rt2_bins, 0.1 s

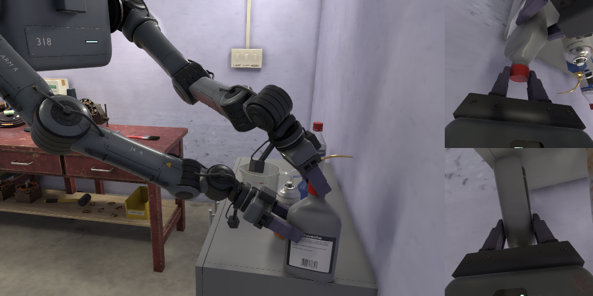R 677 96 114, 88 22 -42, -24 97 0, 56. L 711 103 229, 42 39 -82, -67 74 0, 38. Base. Camera 849 -547 520, -47 82 -32, 86 50 1

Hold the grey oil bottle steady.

0 128 128 128 128 128 128 133 128 128 126 128 128 122 184 128 128 128
